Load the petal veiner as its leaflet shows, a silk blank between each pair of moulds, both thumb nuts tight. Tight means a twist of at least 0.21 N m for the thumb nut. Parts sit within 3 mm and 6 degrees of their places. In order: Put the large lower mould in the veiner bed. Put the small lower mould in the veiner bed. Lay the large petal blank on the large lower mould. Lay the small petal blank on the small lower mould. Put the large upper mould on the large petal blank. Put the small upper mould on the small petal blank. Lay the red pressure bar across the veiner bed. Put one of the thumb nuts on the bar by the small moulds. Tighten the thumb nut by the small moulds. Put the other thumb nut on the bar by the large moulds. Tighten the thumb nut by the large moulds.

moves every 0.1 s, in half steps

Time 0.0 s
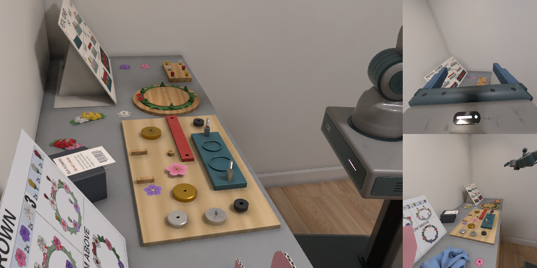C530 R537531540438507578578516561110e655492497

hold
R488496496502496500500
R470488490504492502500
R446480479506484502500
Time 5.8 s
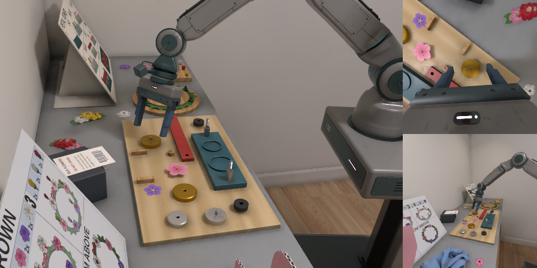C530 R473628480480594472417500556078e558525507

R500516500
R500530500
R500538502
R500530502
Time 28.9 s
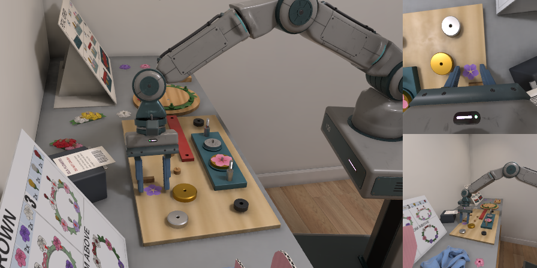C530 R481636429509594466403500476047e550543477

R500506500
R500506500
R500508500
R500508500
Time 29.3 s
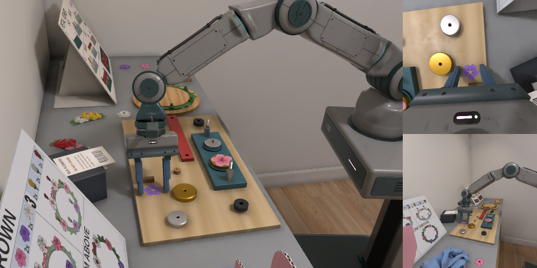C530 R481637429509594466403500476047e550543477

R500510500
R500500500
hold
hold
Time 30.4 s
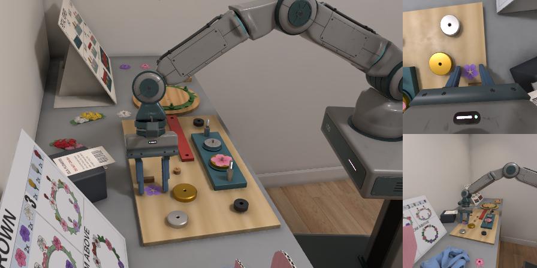C530 R481637429508594466403500476043e550543477

R502502500500500500497
hold
R502502500500500500497
hold
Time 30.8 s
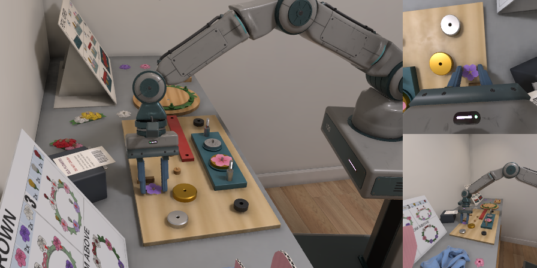C530 R481637429508594466403500476037e550543477

R500502500500500500497
hold
hold
R500502500500500500496
R500502500500500500509
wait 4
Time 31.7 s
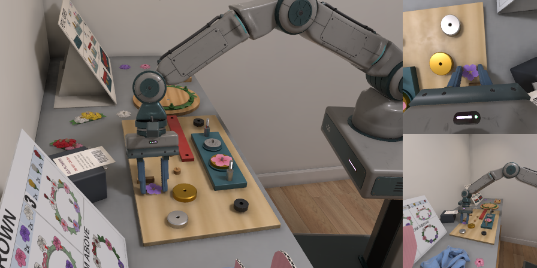C530 R481637429508594466403500476037e550543477

R500478500500502500500
R504456504500506500500
R516438524500520500500
R533442546500536500500
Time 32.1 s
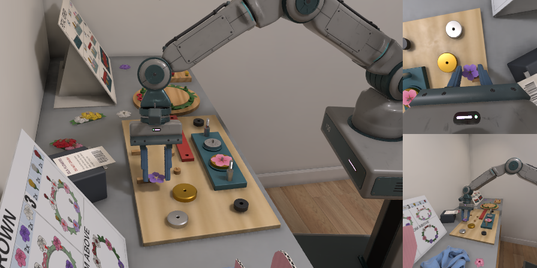C530 R483631431507594465402500482037e553537478

R545456567500550500500
R553474577500558500500
R553488577502564500500
R553494575502564500500
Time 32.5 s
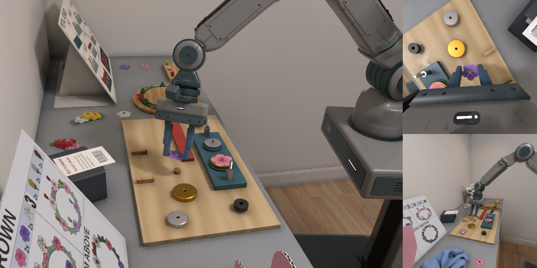C530 R494624447490594466404500527037e566518484

R551498571500564500500
R551500573500562498500
R553500579500562498500
R555500579502562500500
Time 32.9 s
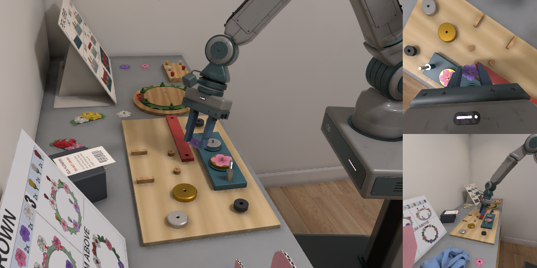C530 R504624462477593473424500566037e578508487

R553500575502554500500
R547502565500542500500
R533510546500526500500
R520518526502514498500
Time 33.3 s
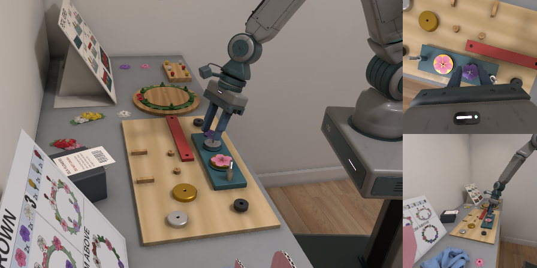C530 R512625473471593480444500583037e586502489

R506514510502506498500
hold
hold
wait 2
R500502500
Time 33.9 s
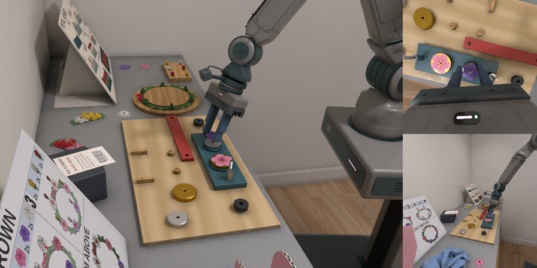C530 R513626474471594481446500584037e585503489

R500502502
R500506502500502500500
R500508502
R500510500
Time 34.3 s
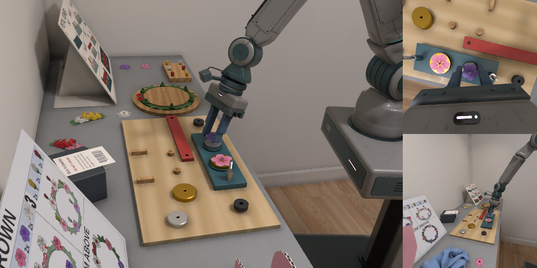C530 R513628475471594482447500584037e584503489

R500510500
R500510500
R500512500
R500512500
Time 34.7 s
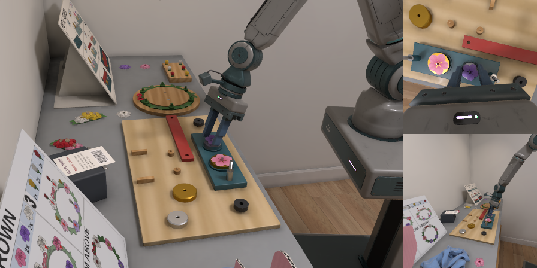C530 R513630475471594482446500584038e583504490

R500510500
R500506500
R500500500
hold
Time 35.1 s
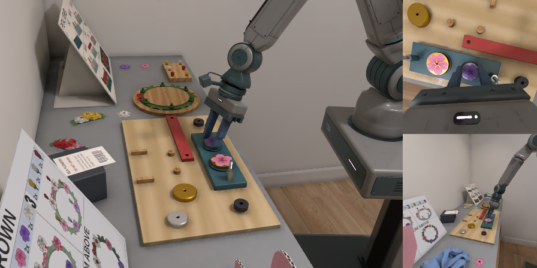C530 R513631475471594481447500585038e582504490

hold
hold
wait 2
R500500500500500500510
hold
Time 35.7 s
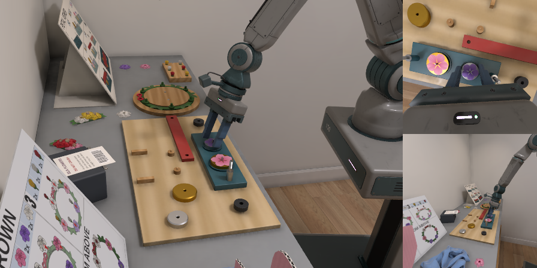C530 R513631475471594482447500585042e582504490

hold
hold
R498496500
R498482498
R496470490
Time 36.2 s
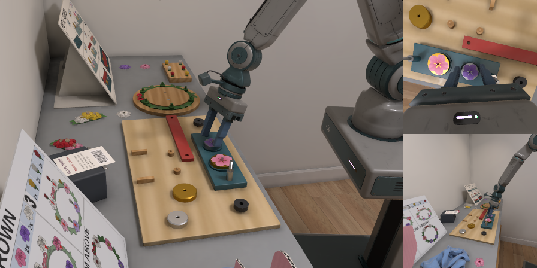C530 R513629475471594482447500585048e583504489

R490474470
R483486448500500500504
R473496424
R469498410500500500516
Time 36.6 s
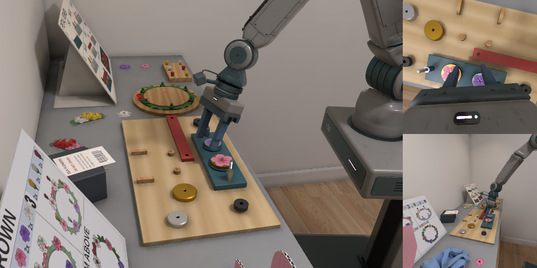C530 R509626463471594481446500584065e584504482

R467500402
R467500400500500500509
R467500402
R467500404500500500500
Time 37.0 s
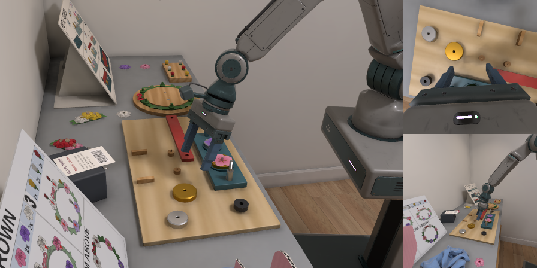C530 R502626442471594482446500584077e583510468

R471502416
R475504430
R483510452500500500500
R490514470
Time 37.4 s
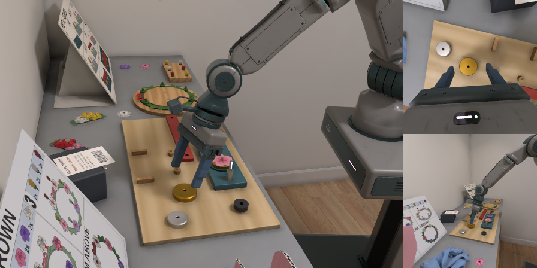C530 R498627430472594482446500584077e581516458

R496512486
hold
hold
hold
hold
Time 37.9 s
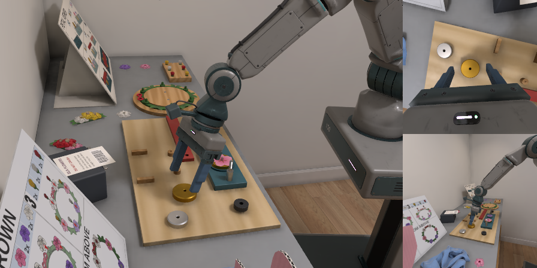C530 R498628428472594482446500584077e580518457

R500516500
R502532500
R502540500
R502534500
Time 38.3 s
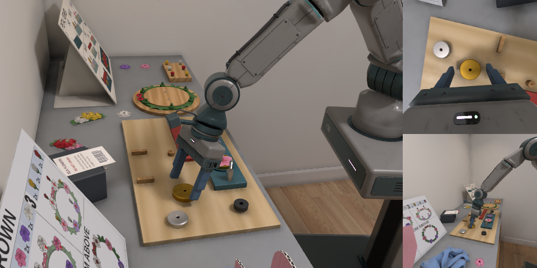C530 R498633428472594482446500584077e578520456

R502524500
R500516500
hold
hold
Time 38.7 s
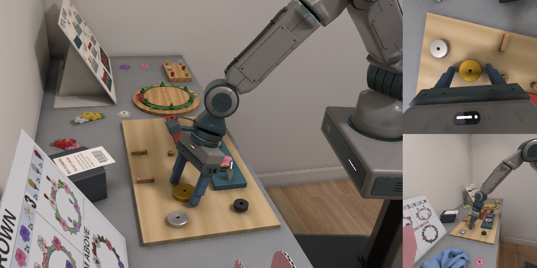C530 R498637428472594482446500584077e576521456

hold
R500500500500500500471
hold
hold
hold
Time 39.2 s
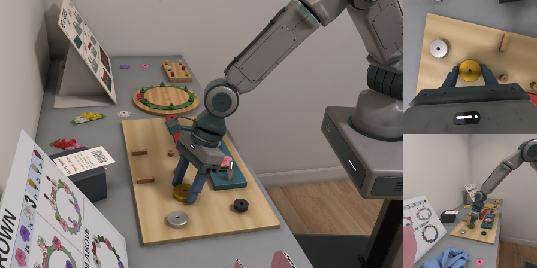C530 R498637428472594482446500584054e576521456

hold
R500500500500500500492
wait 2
R502476502
R506450506500502500500
R514426516500504502500
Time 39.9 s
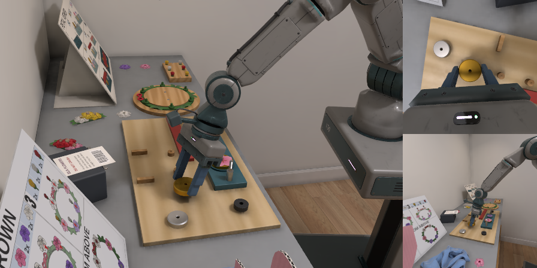C530 R498633429472594482447500585054e579519456

R526422532500504500500
R539432550500506500500
R553448567500508500500
R565470579500508500500
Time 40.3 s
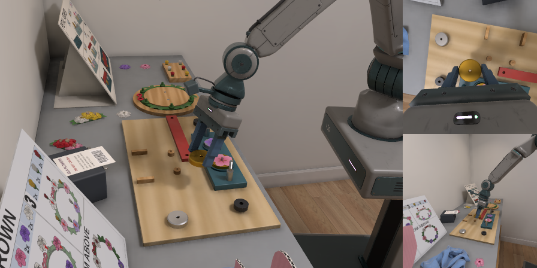C530 R507619440470594483451500587054e589508463

R569488585500508500500
R561514579
R547532561502504498500
R528540534502504498500
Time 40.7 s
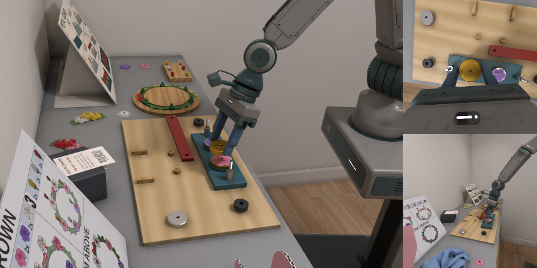C530 R518622454470594485455500589054e595502472

R512536514
R504522504
hold
hold
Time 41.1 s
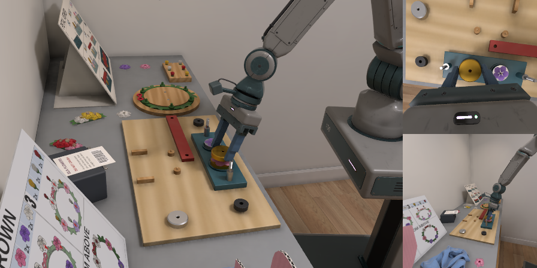C530 R519626455470594485455500589054e592503473

hold
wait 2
R502500500
R504502500
R504506502
